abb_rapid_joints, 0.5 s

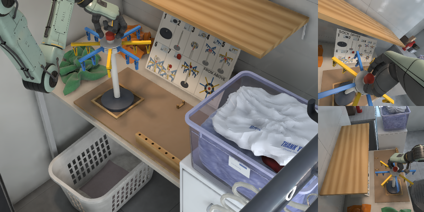R joints -47 13 120 -37 -113 49, 475 269 358, 0 0 -100, 92 -38 0, 41, tips 20 25 149, 31 86 150, 8 85 150, -13 49 74. Torso joints 840. Camera 22 -1264 1437, 28 68 -68, 91 -41 -3
MoveAbsJ [-47.3,12.8,119.7,-37.5,-112.8,48.7], vmax, fine, tool0;
g_MoveTo 41.4;
Set_thumb [19.8,25.4,148.9];
Set_index [30.5,86.3,150.1];
Set_middle [7.7,85.5,150.1];
Set_ring [-13.2,48.8,73.5];
Set_torso [840.0];

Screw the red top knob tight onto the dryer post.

MoveAbsJ [-42.9,8.7,125.3,-25.7,-104.5,31.2], vmax, fine, tool0;
g_MoveTo 40.5;
Set_thumb [19.6,25.9,148.9];
Set_index [30.5,85.6,150.2];
Set_middle [7.6,86.3,150.1];
Set_ring [-13.2,48.6,79.7];
